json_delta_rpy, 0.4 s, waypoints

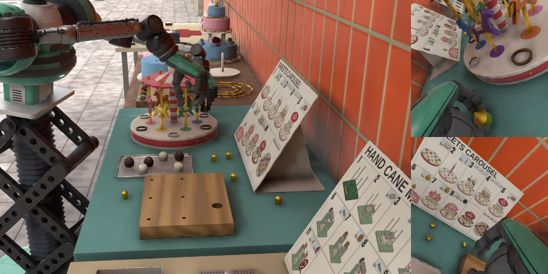R 570 -176 189, 0 0 -100, 98 19 0, 21, tips 13 20 124, 21 55 126, 7 57 125, -10 40 66, -22 39 59. L 486 364 -7, 0 0 -100, -49 87 0, 18, tips 15 -31 123, 25 -64 125, 5 -63 125, -10 -40 59, -21 -40 54. Base. Camera 858 -1389 573, -19 91 -37, 98 20 -1

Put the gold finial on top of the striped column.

{"right": {"position": {"x": -0.2, "y": -0.2, "z": 0.2}, "thumb": {"thumb_x": -0.1, "thumb_y": -0.2, "thumb_z": 0.0}, "index": {"index_x": 0.0, "index_y": -0.1, "index_z": 0.0}, "middle": {"middle_x": 0.0, "middle_y": 0.1, "middle_z": -0.2}, "ring": {"ring_x": -0.1, "ring_y": 0.1, "ring_z": 0.0}, "little": {"little_x": 0.1, "little_y": 0.1, "little_z": 0.0}}, "left": {"position": {"x": -3.0, "y": -13.0, "z": 90.5}, "rotation": {"roll": 0.0, "pitch": -0.1, "yaw": -1.7}, "grip": 0.04, "thumb": {"thumb_x": 1.9, "thumb_y": -18.8, "thumb_z": -5.9}, "index": {"index_x": -3.1, "index_y": 12.0, "index_z": -4.0}, "middle": {"middle_x": 1.1, "middle_y": 8.7, "middle_z": -3.9}, "ring": {"ring_x": 0.1, "ring_y": -1.5, "ring_z": -2.9}, "little": {"little_x": 0.0, "little_y": -1.0, "little_z": -2.0}}}
